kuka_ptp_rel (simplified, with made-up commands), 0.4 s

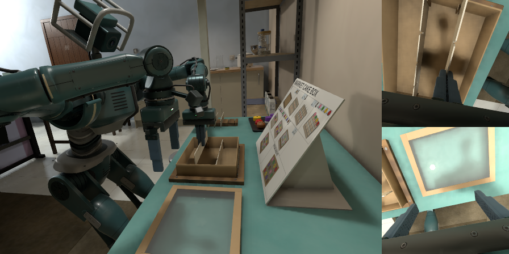R joints 120 71 -107 112 -77 96 -139, 397 -338 163, 0 0 -100, -1 -100 0, 110. L joints 98 6 -98 90 98 -82 -8, 419 -50 78, 0 -1 -100, -100 0 0, 1. Torso joints 265. Base. Camera 579 -797 373, -24 93 -29, 97 22 -9

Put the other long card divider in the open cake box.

L: PTP_REL {A1 -2.58, A2 -0.19, A3 -1.66, A4 -0.06, A5 -2.53, A6 2.01, A7 0.32}
L: GRIP(0.1)
